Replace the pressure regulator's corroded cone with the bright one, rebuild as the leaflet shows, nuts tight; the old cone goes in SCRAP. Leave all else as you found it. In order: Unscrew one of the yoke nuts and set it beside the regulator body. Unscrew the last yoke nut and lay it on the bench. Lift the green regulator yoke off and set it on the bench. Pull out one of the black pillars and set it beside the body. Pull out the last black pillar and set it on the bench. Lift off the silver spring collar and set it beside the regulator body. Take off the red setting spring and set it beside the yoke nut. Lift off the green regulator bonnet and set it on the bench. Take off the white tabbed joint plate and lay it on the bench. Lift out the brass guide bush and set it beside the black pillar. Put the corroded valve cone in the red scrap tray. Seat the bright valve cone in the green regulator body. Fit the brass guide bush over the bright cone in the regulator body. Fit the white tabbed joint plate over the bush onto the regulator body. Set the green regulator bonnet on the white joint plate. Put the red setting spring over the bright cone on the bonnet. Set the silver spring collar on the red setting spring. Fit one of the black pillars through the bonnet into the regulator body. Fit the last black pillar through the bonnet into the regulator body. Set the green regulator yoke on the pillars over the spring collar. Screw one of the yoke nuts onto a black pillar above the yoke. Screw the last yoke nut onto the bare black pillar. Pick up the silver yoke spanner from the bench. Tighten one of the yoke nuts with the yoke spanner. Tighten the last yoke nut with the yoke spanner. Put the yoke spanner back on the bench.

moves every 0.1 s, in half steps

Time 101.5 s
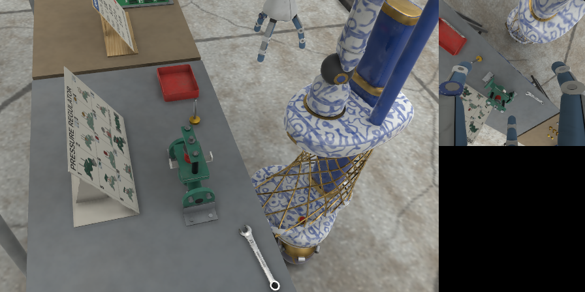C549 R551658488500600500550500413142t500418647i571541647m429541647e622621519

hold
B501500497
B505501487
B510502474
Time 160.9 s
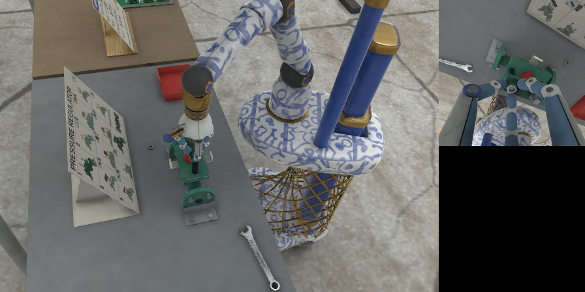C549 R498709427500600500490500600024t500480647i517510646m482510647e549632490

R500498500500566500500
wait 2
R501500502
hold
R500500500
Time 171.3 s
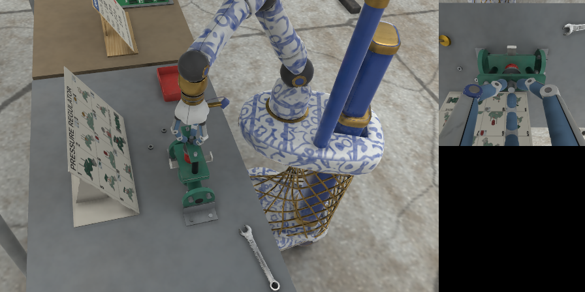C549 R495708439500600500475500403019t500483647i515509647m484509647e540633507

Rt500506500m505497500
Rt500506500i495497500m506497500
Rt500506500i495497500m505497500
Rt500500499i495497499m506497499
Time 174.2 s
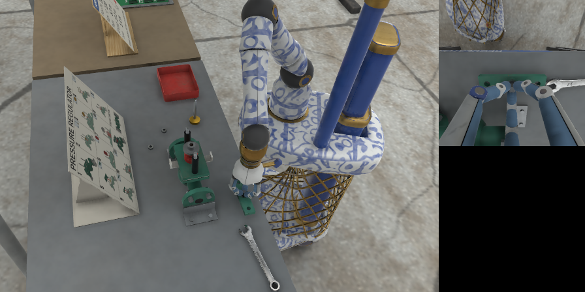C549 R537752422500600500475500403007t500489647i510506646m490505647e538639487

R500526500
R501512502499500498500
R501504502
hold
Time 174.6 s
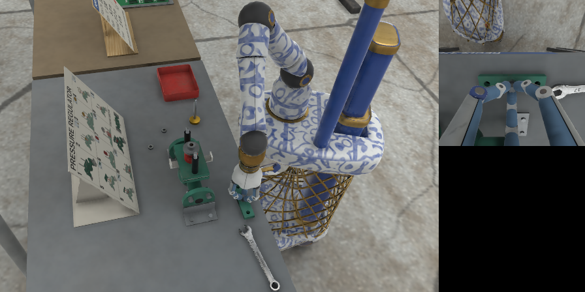C549 R537756422500600500475500403007t500489647i510506646m490505647e537641485

hold
hold
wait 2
Rt500510495i488492492m512493492
R500496500t500503499i496497498m504497498
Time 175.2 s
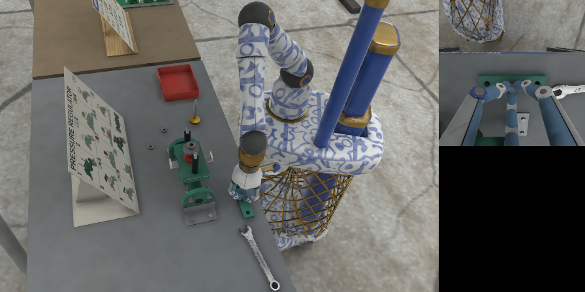C549 R537756422500600500475500403007t500489647i510506646m490506647e537641485

R500494500t500499500i501500500m499500500
R500492500t500499500i501501500m499500500
R501488502t500499499i501501499m499501499
R501480502t500498499i502501499m498501499
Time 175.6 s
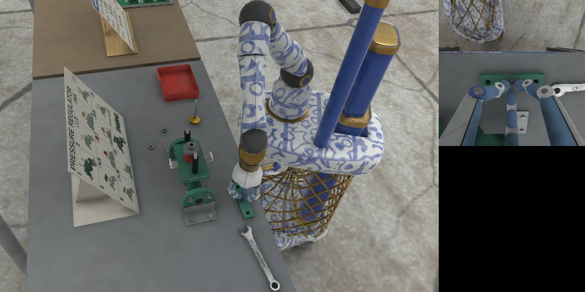C549 R537754422500600500475500403010t500487647i512507646m489506646e537640486

R499456503500496500500t500494500i505503500m495503500
R496434501501490502500t500490500i508505500m491505500
R491414505501486502500
R484404509500482500500i505503500m495503500
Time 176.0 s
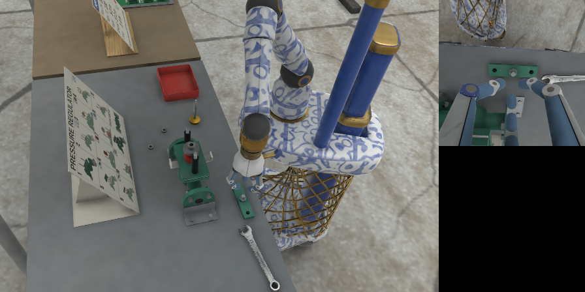C549 R535739423499600500482499402028t500478646i519511646m481511646e541635492

R474402517500480500500
R465404522502480499500e520480546
R456412527502482499500e514484544
R446420535502482499500
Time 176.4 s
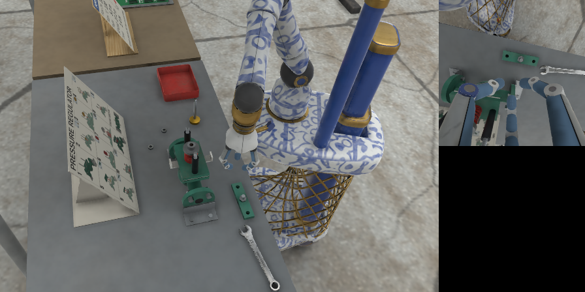C549 R528719428500600499496499400031t500477646i520512646m480511646e547630502

R435428540502482499500
R428438545502480499500
R422450549500480500500
R416460553501480502500
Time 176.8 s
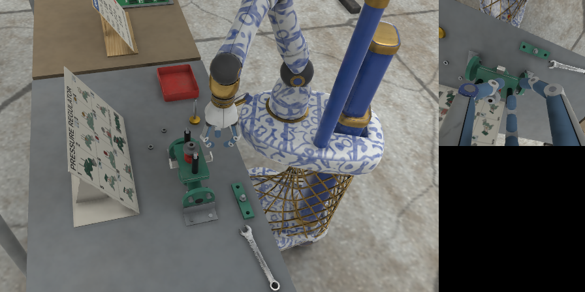C549 R512706438500600499511499401031t500477646i520512646m480511646e548628510

R413472554503482501500
R413484554502482499500
R423498549500484500500
R437512540501486502500
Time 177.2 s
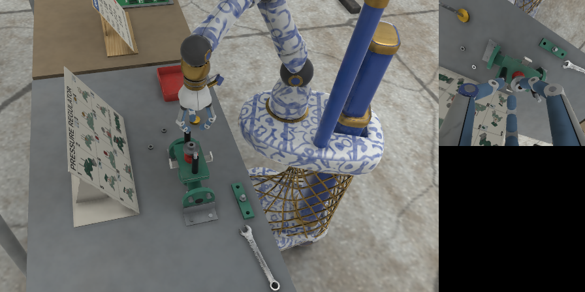C549 R495704449501600499524499403031t500477646i520512646m480511646e542631515

R463534523501492502500e471518514
R486554509501496502500
R499562503
R502560499
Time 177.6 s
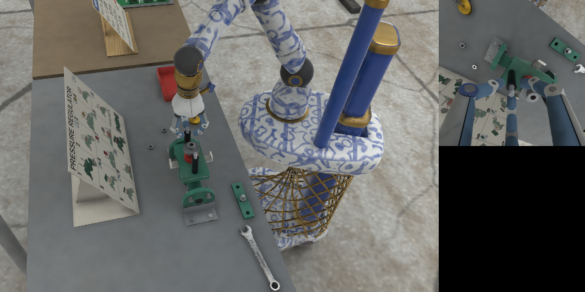C549 R492716451500600500527500404031t500477646i520512646m480511646e537634517

R500546500500500500500
R500528500
R500512500
hold
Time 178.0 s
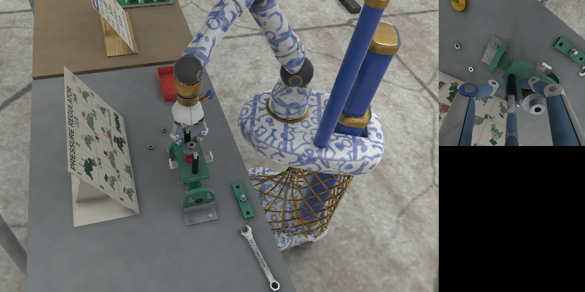C549 R492721451500600500527500404031t500477646i520512646m480511646e535635517

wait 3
Rt500505500i497498500m504498500
hold
Rt500505500i497498500m504498500
Rt500505500i496498500m504498500
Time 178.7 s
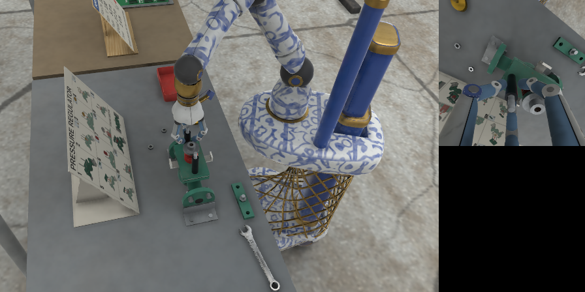C549 R492721451500600500527500404023t500482646i518510646m483509646e535635517

Rt500505500i496498500m504498500
Rt500505500i496498500m504498500
Rt500499500i496498500m504498500
Ri499499500m500500499
Rt500505498i497498498m504497498
Rt500509497i494496497m507496496
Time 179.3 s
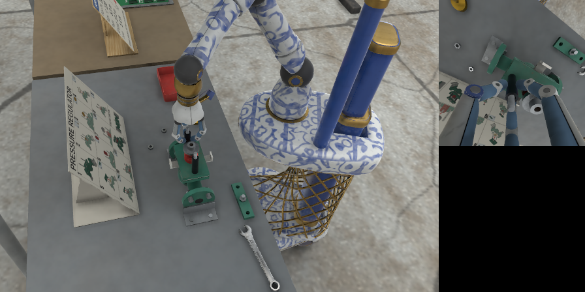C549 R492721451500600500527500404017t500483647i514508647m486508647e535635517

R501494502t500508497i494496496
R500482500t500506498i495497497m506497497
R502460499t500505498
R502434499
